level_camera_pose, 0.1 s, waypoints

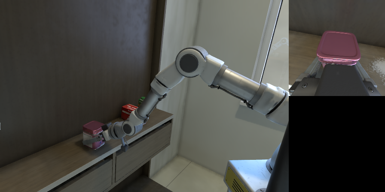R -197 515 844, -73 53 43, 50 0 86, 73. Camera 543, 2 33 94, 100 -7 0
R451629461427553543550500586073

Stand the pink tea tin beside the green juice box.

R451629461427553543550500587068
